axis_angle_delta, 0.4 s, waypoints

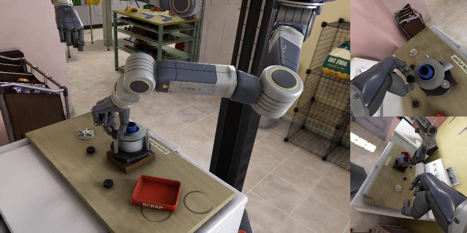R 480 -326 273, 0 0 -100, 22 98 0, 16, tips 17 25 107, 17 68 108, 6 43 74, -10 40 66, -22 39 60. L 556 3 142, 0 1 -100, -7 100 1, 19, tips 15 -31 124, 24 -64 125, 6 -64 125, -10 -40 64, -21 -39 58. Base. Camera 913 550 567, -64 -59 -49, -71 70 7

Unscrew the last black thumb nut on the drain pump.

right position: 0.0 -0.1 -0.1; thumb: 0.0 -0.1 0.0; index: 0.0 0.0 0.0; middle: 0.0 0.0 0.0; ring: -0.1 0.0 0.0; little: 0.1 0.0 0.0
left position: 0.0 -0.1 0.0; rotation: 0.00 0.00 1.00 39.1; gripper: 0.4; thumb: 0.1 -0.7 -0.2; index: -0.1 0.5 -0.2; middle: 0.0 0.5 -0.2; ring: 0.0 0.0 -0.4; little: 0.0 0.0 -0.4
base: 0.0 0.0 0.0
